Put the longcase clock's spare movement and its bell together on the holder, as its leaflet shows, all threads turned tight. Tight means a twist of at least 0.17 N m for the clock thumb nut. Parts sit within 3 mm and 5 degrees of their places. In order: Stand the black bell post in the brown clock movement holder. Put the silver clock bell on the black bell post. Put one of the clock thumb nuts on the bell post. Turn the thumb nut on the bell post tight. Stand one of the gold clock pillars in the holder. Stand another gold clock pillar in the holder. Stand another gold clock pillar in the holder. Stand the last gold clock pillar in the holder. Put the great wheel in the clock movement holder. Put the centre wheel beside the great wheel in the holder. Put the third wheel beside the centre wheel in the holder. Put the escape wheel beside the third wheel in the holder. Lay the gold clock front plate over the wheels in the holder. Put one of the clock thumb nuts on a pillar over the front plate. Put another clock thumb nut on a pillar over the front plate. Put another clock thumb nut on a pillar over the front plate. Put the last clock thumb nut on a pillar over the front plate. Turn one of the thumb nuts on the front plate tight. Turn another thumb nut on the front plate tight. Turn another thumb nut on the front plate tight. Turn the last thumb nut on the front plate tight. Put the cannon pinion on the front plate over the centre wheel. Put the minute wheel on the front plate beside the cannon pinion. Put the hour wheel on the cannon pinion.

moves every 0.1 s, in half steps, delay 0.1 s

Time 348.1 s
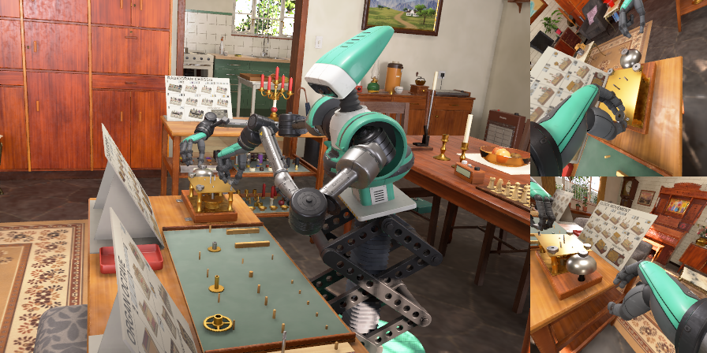C516 R445625716513586450436469429037t515521624i524573626m506573625r490541566l479540559e533593776 L484616640500600500584500445017t514468624i524436625m506436625r490457555l478459551e537609560

hold
L501500502
hold
hold
hold
L502502499501500502500
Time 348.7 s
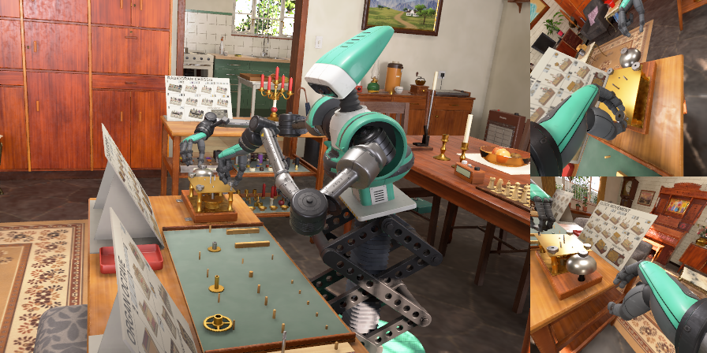C516 R445625716513586450436469429037t515521624i524573626m506573625r490541566l479540559e533593776 L484617640498600499584501445017t514468624i524436625m506436625r490457555l478459551e537609560

L502504499
L502506499
L501506502
L500506500t503485495i498509497m501509496
L500506500
